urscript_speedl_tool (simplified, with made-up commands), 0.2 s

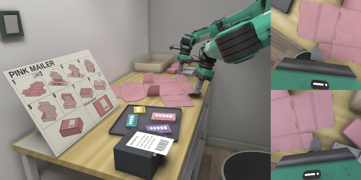R 271 363 1312, -25 97 -1, -6 -1 100, 0. L 290 364 956, -27 96 -1, -5 0 100, 0. Base. Camera 407, -1 34 94, 100 4 0

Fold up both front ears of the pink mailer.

right: speedl(in_tool([-0.020, 0.044, 0.068, 0.00, 0.00, 0.00]), a=5)
right: rq_move(255)
left: speedl(in_tool([-0.017, -0.044, 0.071, 0.00, 0.00, 0.00]), a=5)
left: rq_move(255)
set_base([0.000, 0.000, 0.00])
